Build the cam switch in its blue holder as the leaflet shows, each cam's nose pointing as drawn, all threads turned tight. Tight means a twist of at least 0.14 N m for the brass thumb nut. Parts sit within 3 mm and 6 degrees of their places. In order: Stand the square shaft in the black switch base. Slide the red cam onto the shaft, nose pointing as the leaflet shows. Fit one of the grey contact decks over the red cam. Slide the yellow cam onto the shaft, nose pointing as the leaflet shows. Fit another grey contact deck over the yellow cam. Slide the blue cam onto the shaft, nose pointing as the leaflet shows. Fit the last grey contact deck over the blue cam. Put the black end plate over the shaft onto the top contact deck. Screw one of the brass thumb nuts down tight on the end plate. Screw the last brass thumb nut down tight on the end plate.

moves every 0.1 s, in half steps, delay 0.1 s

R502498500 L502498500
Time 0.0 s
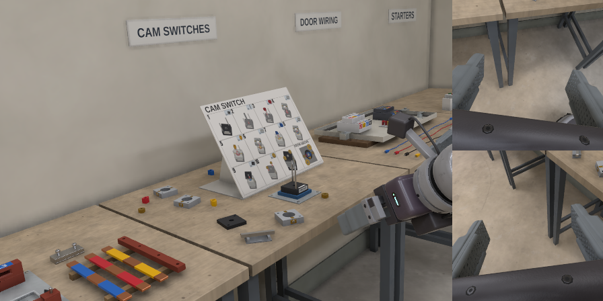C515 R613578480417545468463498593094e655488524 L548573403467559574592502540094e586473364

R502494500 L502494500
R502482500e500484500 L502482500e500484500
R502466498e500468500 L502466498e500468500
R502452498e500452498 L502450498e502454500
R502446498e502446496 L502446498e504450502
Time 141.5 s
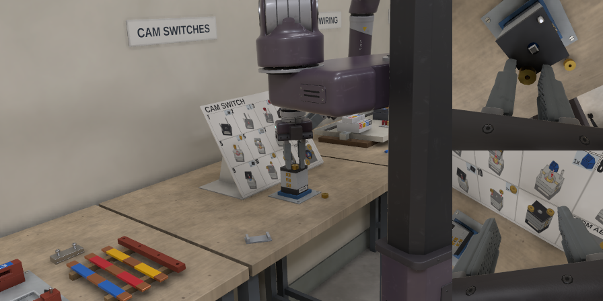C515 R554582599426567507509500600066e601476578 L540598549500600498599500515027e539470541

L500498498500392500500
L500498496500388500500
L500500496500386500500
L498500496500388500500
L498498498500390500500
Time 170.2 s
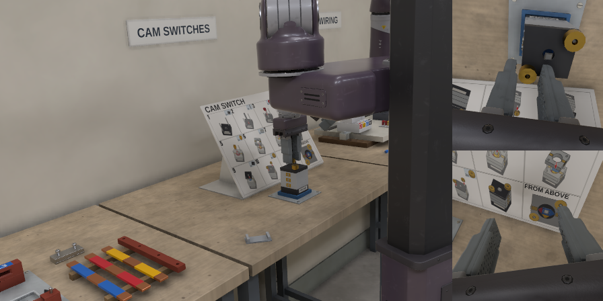C515 R572582610429567522529500596066e614476579 L540597563501600500431501427027e538472544

L500498496498378500500
L500498496500376500500
L498498496500378500500
L500498498500378500500
L500498500500378498500
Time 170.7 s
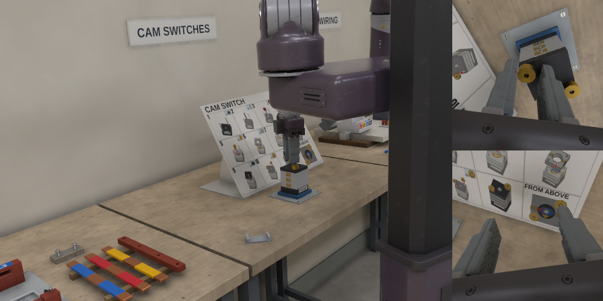C515 R572582610429567522529500596066e614476579 L540597563501600499535499406027e538472545

L500498498500378498500
L498498496498386500473
L498500496498428500500
L500500498500472500500
hold
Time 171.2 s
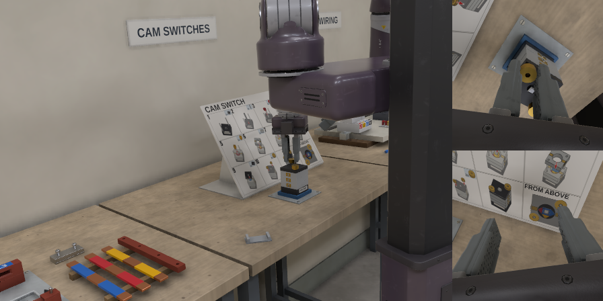C515 R572582610429567522529500596066e614476579 L540597563501600499594499467018e538471546

L500500498502510500500
L500500498502550500500
L500500498500594500500
L500500498500618500500
L500500498502622500500
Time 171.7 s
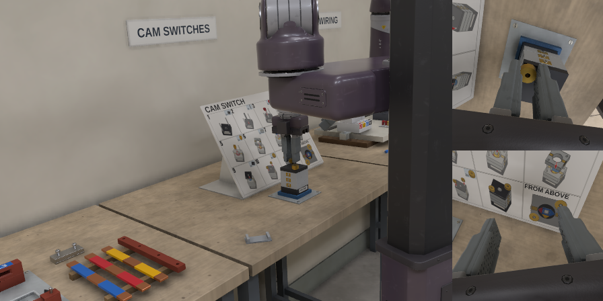C515 R572582610429567522529500596066e614476579 L540597563501600499571499430018e538471546

L500500498502622500500
L500500498502622500500
L500500498502624500500
L500500498502622500500
L500500496502624500500
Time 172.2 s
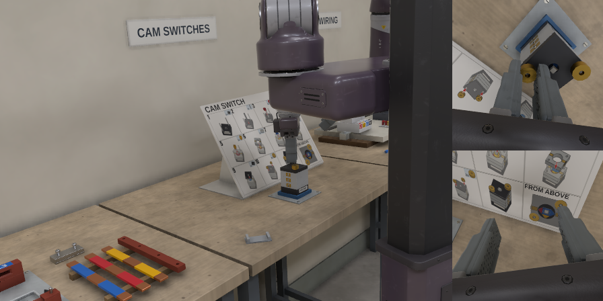C515 R572582610429567522529500596066e614476579 L540597563501600499468500405018e538472545

L500500496502622500500
L500500496502622500500
L500500496502622500500
L500500496502624500500
L500500496502622500500
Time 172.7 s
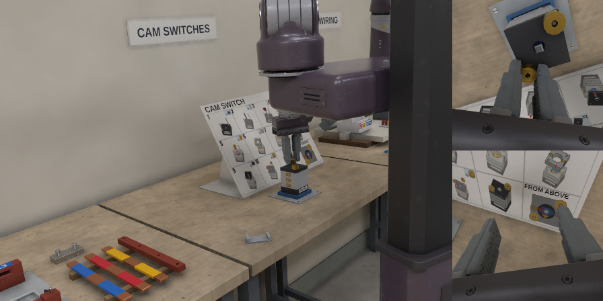C515 R572582610429567522529500596066e614476579 L540597563501600500400501498018e537472544

L498500498502622500500
L498500498502624502500
L498500498502622502500
L500500496502622502500
L500500496502620500500
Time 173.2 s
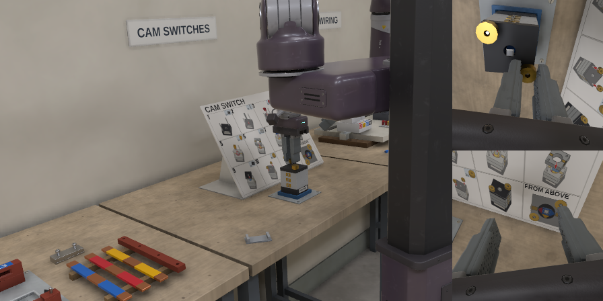C515 R572582610429567522529500596066e614476579 L540597563501600500454501589018e537473543

L498500498502622500500
L498500498502622500500
L498500498502622502500
L498500498502622502500
L500500498502622500500
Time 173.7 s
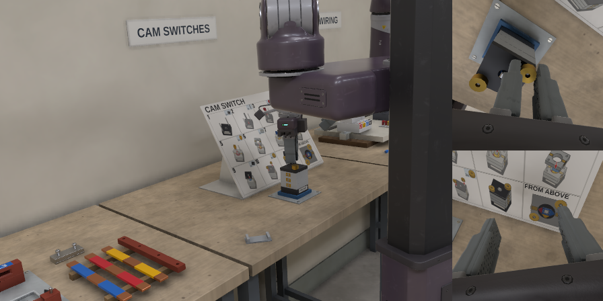C515 R572582610429567522529500596066e614476579 L540597563501600499549500587018e537473542

L500500498502624500500
L500500498502614500500
L500500498502574500500
hold
hold
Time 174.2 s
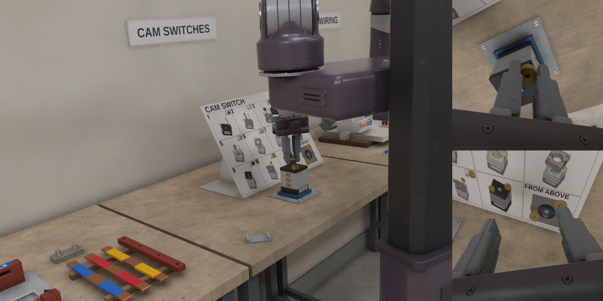C515 R572582610429567522529500596066e614476579 L540597563500600499598500517018e537473542

L500500498502500498500
hold
hold
L500500498500450500510
L500500498500400500509
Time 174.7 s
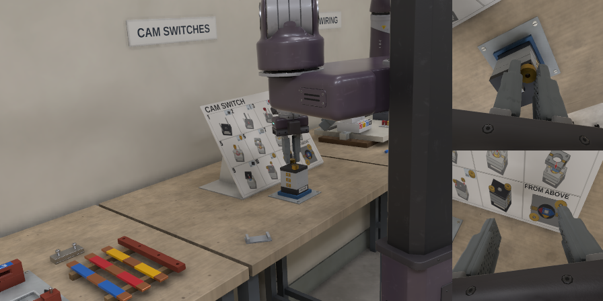C515 R572582610429567522529500596066e614476579 L540597563501600500598499520018e537473541

L500498498500378498500
L498498498498376498500
L498498498498376500500
L500500496498378500500
L500498498500378500500
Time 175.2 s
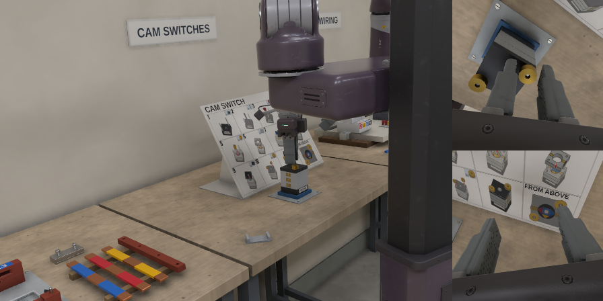C515 R572582610429567522529500596066e614476579 L540597563501600499527500596027e537473542

L500498498500378500500
L500498498500378500500
L500498498498378498500
L498498498498378498500
L498500496498376498500
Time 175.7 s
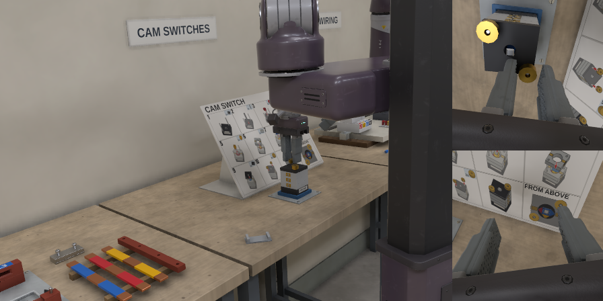C515 R572582610429567522529500596066e614476579 L540597564501600500426501568027e537473543

L500500496500376500500
L500498498500378500500
L500498498500378500500
L500498496498376498500
L500498496498378498500
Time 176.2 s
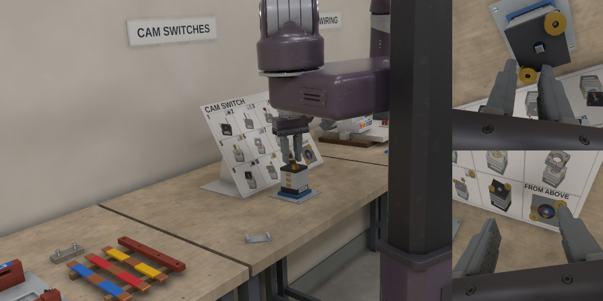C515 R572582610429567522529500596066e614476579 L540597563501600500407501464027e538472544

L498498498498378500500
L498498498500378500500
L500500496500378500500
L500500498500378500500
L500498498500378498500
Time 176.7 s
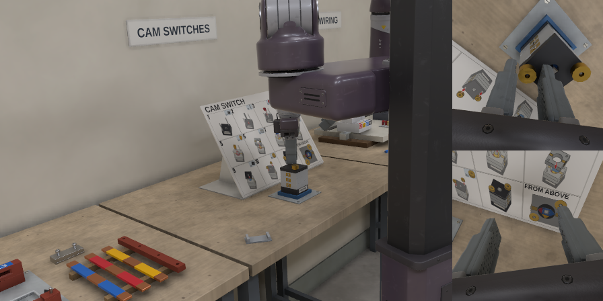C515 R572582610429567522529500596066e614476579 L540597563501600500491500400027e538472545

L500498498500376498500
L500498498498378500500
L500498498498378500500
L500498496500388500473
L498498498500426500500
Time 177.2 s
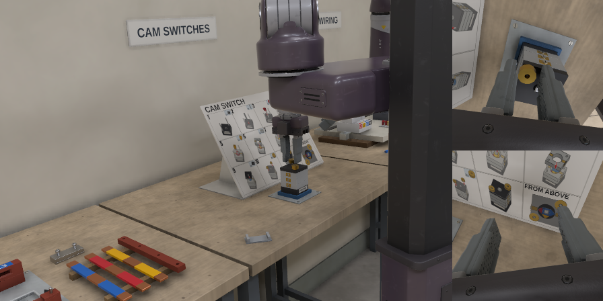C515 R572582610429567522529500596066e614476579 L540597563501600499585499447027e538472546

hold
L500500498500496500500
L500500496502508500500
L500500496502550500500
L500500496500594500500
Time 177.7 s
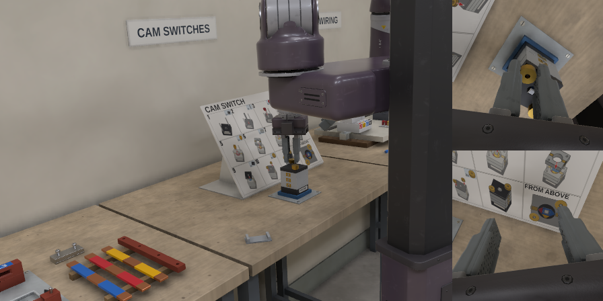C515 R572582610429567522529500596066e614476579 L540597563501600500589499454018e538472546

L500500498500618500500
L500500498502622500500
L500500498502622500500
L500500498502624500500
L500500498502622500500
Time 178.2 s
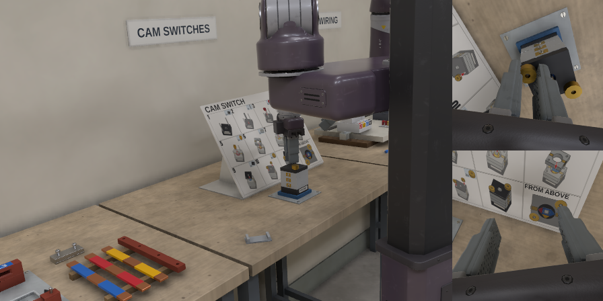C515 R572582610429567522529500596066e614476579 L540597563501600499512499401018e538472545

L500500498502622500500
L500500498502622500500
L500500498502622500500
L500500498502622500500
L500500498502624500500
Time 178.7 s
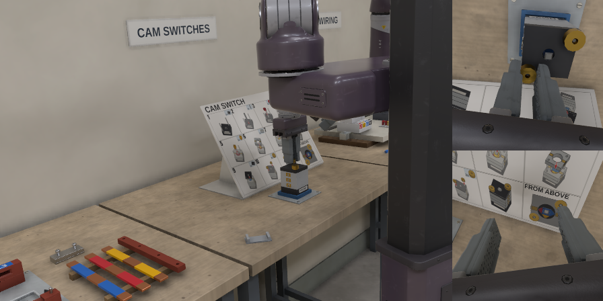C515 R572582610429567522529500596066e614476579 L540597563501600499416501445018e537472544

L500500498502622500500
L500500498502622500500
L498500498502624500500
L498500498502622500500
L498500498504622500500
